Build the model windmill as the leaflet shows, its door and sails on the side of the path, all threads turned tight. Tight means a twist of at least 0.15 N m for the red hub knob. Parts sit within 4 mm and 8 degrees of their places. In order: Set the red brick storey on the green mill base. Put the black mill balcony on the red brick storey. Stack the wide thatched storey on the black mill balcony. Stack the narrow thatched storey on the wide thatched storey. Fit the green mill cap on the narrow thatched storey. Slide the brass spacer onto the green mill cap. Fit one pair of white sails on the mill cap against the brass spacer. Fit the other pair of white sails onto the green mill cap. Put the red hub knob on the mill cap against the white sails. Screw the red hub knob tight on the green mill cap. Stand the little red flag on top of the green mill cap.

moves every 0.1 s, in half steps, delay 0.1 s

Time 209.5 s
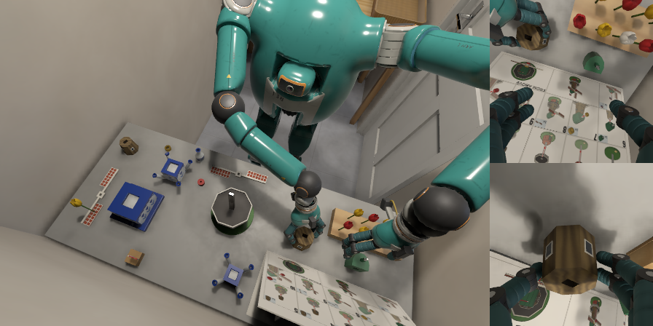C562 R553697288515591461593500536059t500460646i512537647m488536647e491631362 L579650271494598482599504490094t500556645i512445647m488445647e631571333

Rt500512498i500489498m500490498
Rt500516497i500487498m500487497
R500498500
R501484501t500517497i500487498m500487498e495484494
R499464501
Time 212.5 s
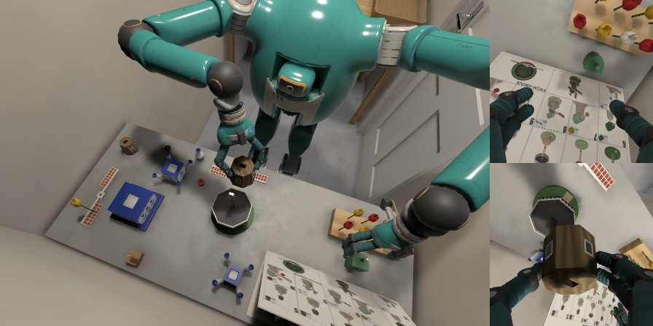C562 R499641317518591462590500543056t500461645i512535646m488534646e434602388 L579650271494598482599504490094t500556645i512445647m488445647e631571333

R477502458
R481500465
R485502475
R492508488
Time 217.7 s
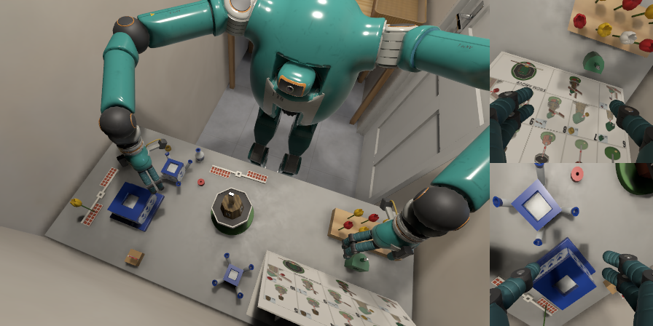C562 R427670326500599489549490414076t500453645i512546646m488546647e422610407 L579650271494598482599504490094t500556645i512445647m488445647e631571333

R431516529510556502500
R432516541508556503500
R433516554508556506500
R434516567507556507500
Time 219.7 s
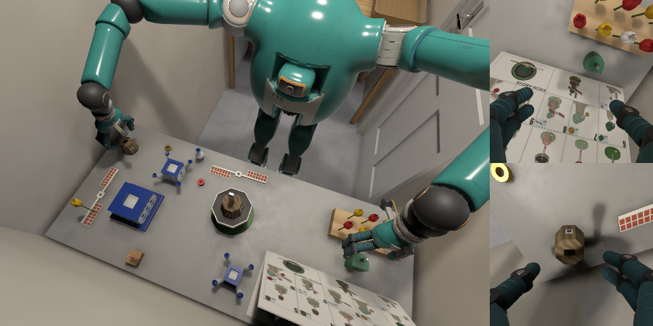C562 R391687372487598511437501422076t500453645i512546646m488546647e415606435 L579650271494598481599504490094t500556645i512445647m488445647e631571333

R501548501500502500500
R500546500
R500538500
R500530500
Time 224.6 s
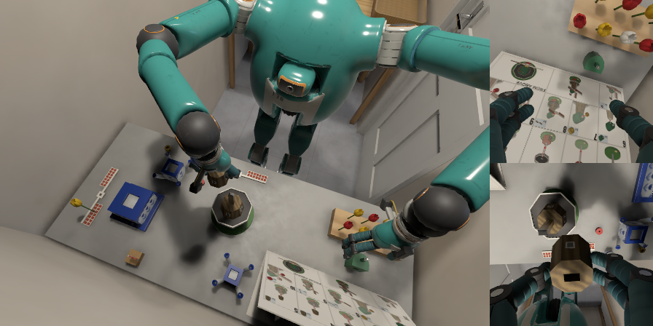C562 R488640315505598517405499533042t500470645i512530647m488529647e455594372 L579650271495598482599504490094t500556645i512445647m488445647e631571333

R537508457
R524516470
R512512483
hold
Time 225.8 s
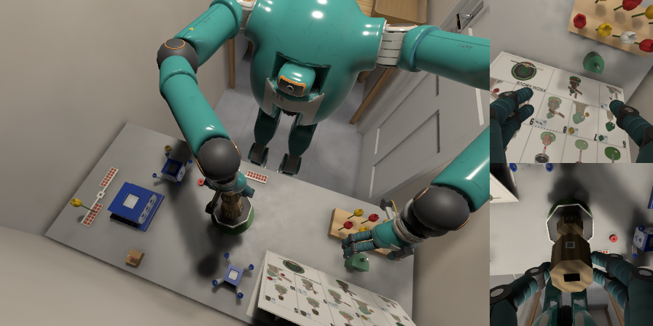C562 R494648308506599515406500535042t500470645i512530647m488529647e462597367 L579650271494598482599504490094t500556645i512445647m488445647e631571333

R500512500500500500500
hold
hold
hold
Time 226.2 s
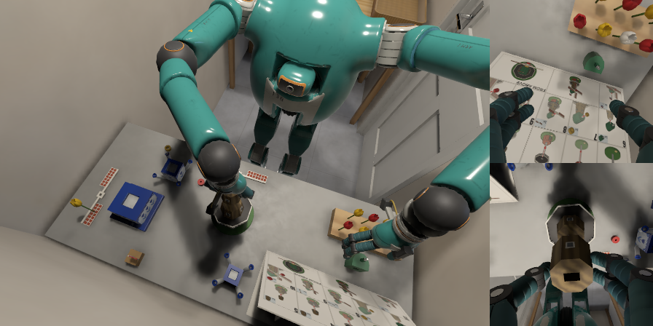C562 R494649308505599515406500535042t500470645i512530647m488529647e462598367 L579650271494598482599504490094t500556645i512445647m488445647e631571333

R500518500
R500538500
R499550499e494520500
R499550499e494520500
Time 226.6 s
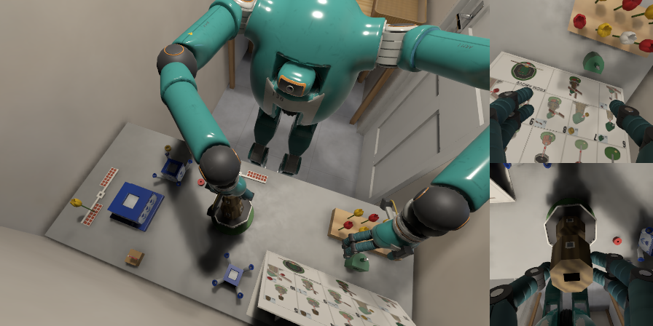C562 R494657308505599516406500535042t500470645i512530647m488529647e461601367 L579650271494598482599504490094t500556645i512445647m488445647e631571333

R499546499e494520500
R499538499
R499528499
R499520499
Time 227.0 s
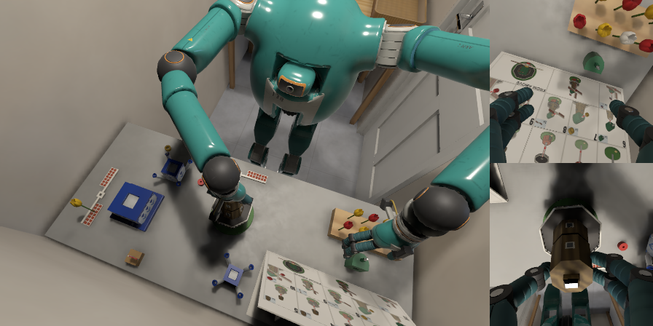C562 R494664308505599516406500535042t500470646i512530647m488529647e460605367 L579650271494598481599504490094t500556645i512445647m488445647e631571333

hold
R499504499
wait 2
Rt500512497i500490498m500491498
R499502499t500504499i500497499m500497499
Rt500499500i500501500m500501500
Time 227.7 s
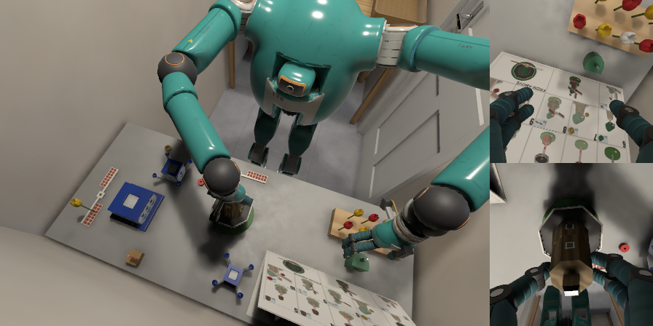C562 R494665308505599515406500535043t500470646i512530647m488529647e460606367 L579650271494598482599504490094t500556645i512445647m488445647e631571333

R499498496t500498500i500502500m500502500
R499486496t500497500i500503500m500503500
R499472496t500496500i500504500m500504500
R497458494t500492500i500507500m500508500
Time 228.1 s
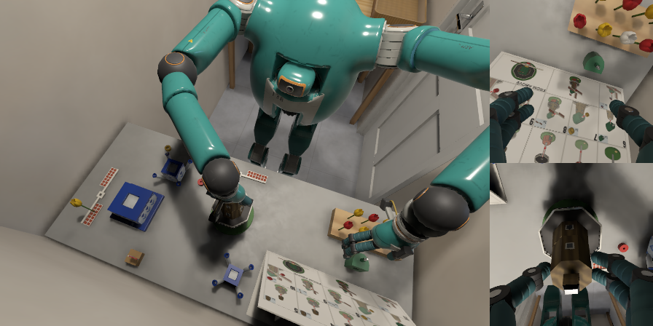C562 R493662308505599515406500535050t500466646i512533647m488532647e460605367 L579650270494598482599504490094t500556645i512445647m488445647e631571333

R499450493
R499450493t500496500m500505500
R497458494
R499476496
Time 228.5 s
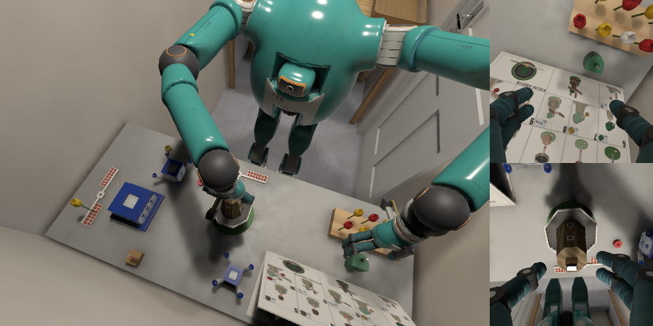C562 R493651306505599515406500535061t500460646i512538647m488539647e463600367 L579650271494598481599504490094t500556645i512445647m488445647e631571333

hold
hold
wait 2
Le514520495
Le523534492
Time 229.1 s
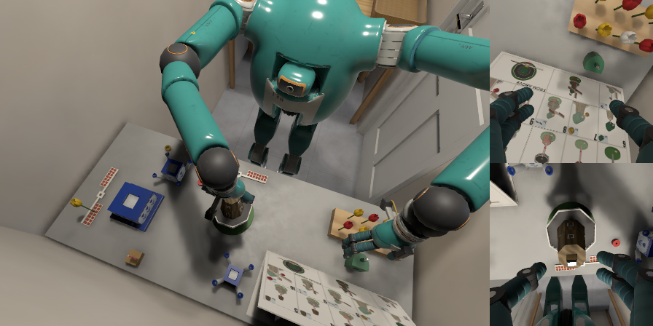C562 R493650306505599515406500535062t500460646i512539647m488539647e463599366 L579650271494598481599504490094t500556645i512445647m488445647e632573333

R500500500 Le522538491
L500500500e519532494
Le516536491
Le517538492
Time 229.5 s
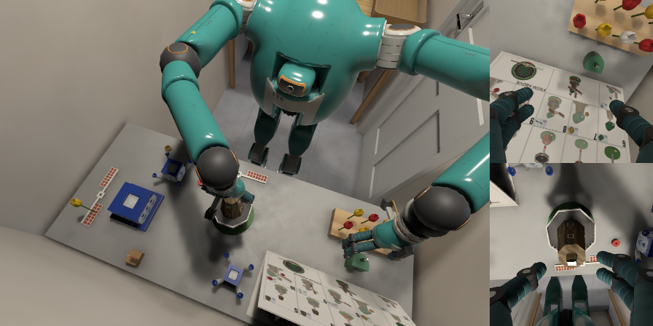C562 R493651306505599515406500535062t500460646i512539647m488539647e463599366 L579650271495598481599504490094t500556645i512445647m488445647e636581331

Le514538492
Le513538493
R500500500 L500502500501500501500e510538493
Le507538493
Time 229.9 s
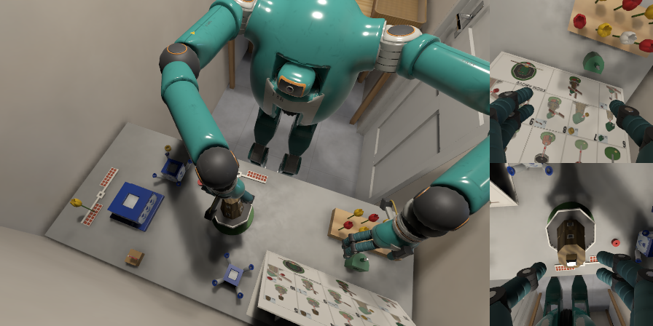C562 R493650306505599515406500535062t500460646i512539647m488539647e463599366 L579650271494598481599504490094t500556645i512445647m488445647e639589329

Le506536495
hold
hold
hold
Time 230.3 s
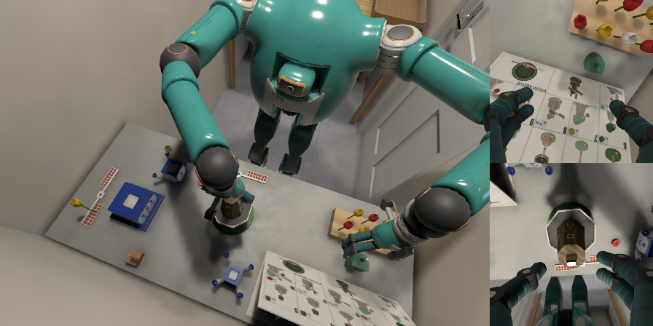C562 R493650306505599515406500535062t500460646i512539647m488539647e463599366 L579650270494598482599504490094t500556645i512445647m488445647e640594329

R497498500500498500500 L497498500500498500500t500498500i500501500m500501500
R486484494497490500500 L483484499501488501500t500491500i500509500m500509500
R471468489496480501500 L465466497503476503500t500492500i500511500m500511500
R458462490491470503500 L451454497504466504500t500496500i500505500m500505500
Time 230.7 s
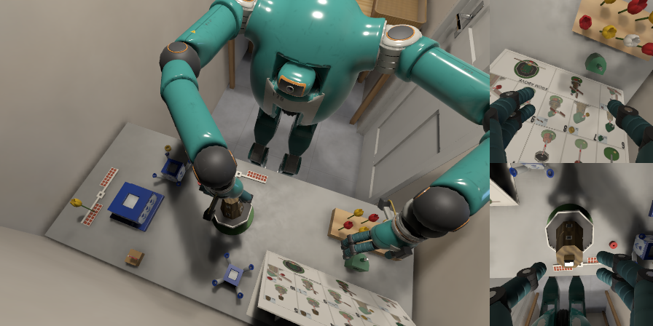C562 R490647305504599514404500527062t500460646i512539647m488539647e464597367 L576646270494598482600505499081t500550645i512452647m488452647e636592327

R451466494490462504500 L445452497504456507500i500504500m500504500
R442474499488454505500 L441454498505448509500
R436482508490450507500 L442460499507444507500t500499500
R432494515490448507500e445488535 L445468499507444507500t500496500
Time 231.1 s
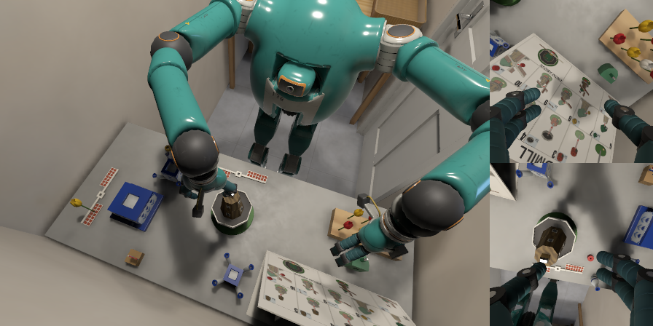C562 R475641305496600505401497490062t500460646i512539647m488539647e456594371 L562636270495599485591510541077t500549645i512455647m488455647e624589324

R431504520491446508500e439492540 L450476500505444506500t500498500i500502500m500502500
R428510526493446510500e436500546 L460486501505442506500t500490500i500509500m500509500
R428516529494446511500e439506549 L469498502505440506500t500498500i500503500m500502500
R430514530492448512500e442504552 L475502499504442507500t500489500i500507500m500507500
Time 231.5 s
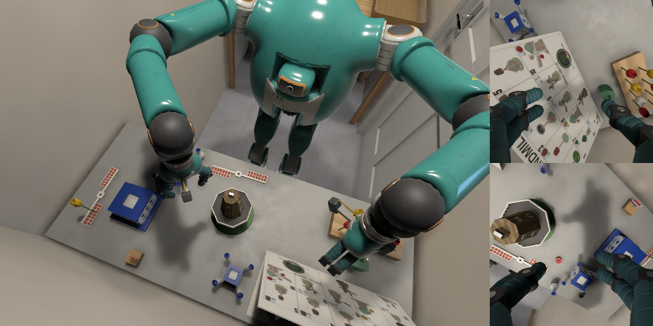C562 R460643310488599496414488451062t500460646i512539647m488539647e443593381 L553633270496599488564512576066t500543645i512460647m488460647e613587323

R434516529495450513500e447504552 L480510502504442507500t500503500i500496500m500496500
R437518526498454513500e456504547 L489520502505442506500t500503500
R445510521498458513500 L497522500504442504500
R453500514497464511500 L507526499504442504500
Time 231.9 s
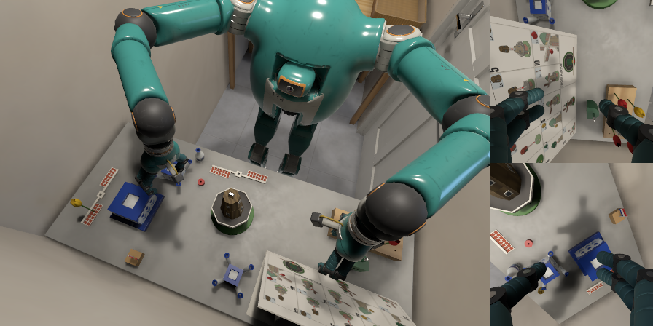C562 R446646315481598488436479426062t500460646i512539647m488539647e433594391 L551637270497599490525510596070t500544645i512457647m488457647e610588323

R457498510498470510500 L515536502506442503500e510508499
R460490504500482506500 L525542501506442503500e518510499
R465482500500494503500 L531542498504442504500e527514500
R480486499 L541550497504442504500
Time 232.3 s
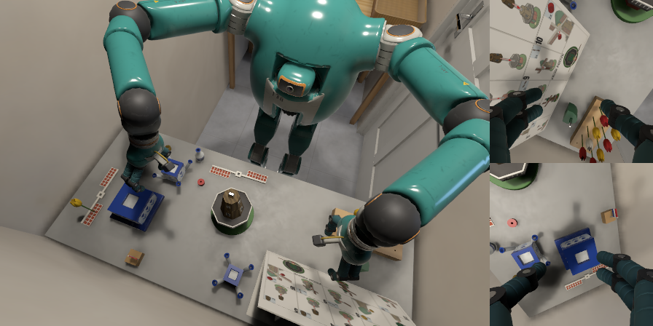C562 R439644316479597485446476419062t500460646i512539647m488539647e430593396 L556645270498600493486507599071t500545645i512456647m488457647e614591322

L552554498504440502500
L561558498504440502500
L570558495504442502500
L577560494504444502500
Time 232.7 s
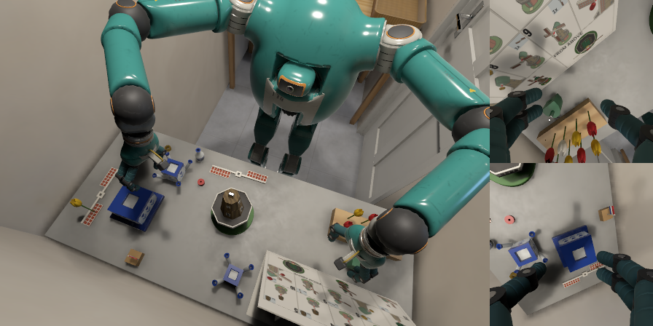C562 R438643316479597485446476419062t500460646i512539647m488539647e430593396 L571659269499600496440502580071t500545645i512456647m488457647e624596323

L581560493504444502500e551516510
L581556493503448500500
L577550494503452500500
L564542495503458500500
